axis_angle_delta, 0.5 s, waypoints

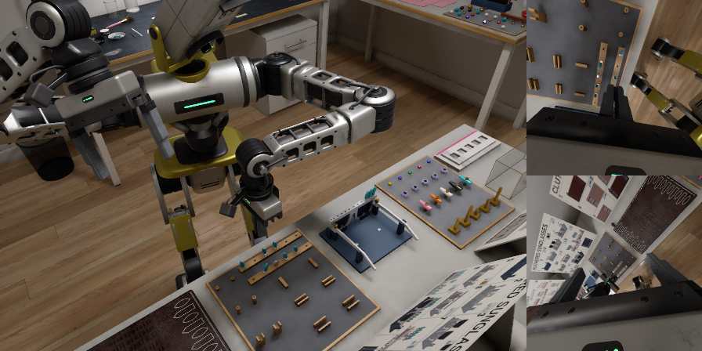R 431 -152 433, 40 19 -90, -36 -87 -34, 110. L 371 54 119, 0 0 -100, -96 -28 0, 4. Base. Camera 935 -95 799, -72 21 -66, 32 94 -5

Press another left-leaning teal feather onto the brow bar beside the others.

right position: 0.0 0.0 0.0
left position: -0.6 5.2 2.5; rotation: 0.80 0.60 -0.09 0.1; gripper: 0.0
base: 0.0 0.0 0.0
